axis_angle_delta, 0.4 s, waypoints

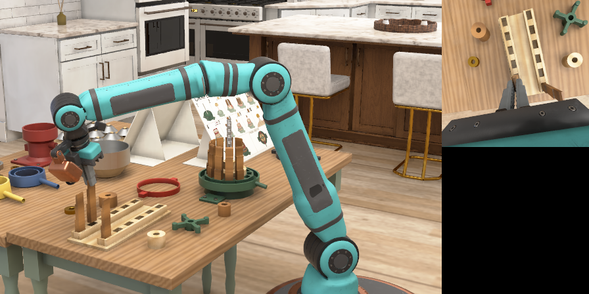R 665 397 162, -4 -32 -94, -99 12 0, 6. Camera -358 1987 798, 35 -89 -28, -93 -37 0

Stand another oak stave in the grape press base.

position: -2.6 -4.1 8.0; rotation: -0.01 0.02 -1.00 15.1; gripper: 0.0
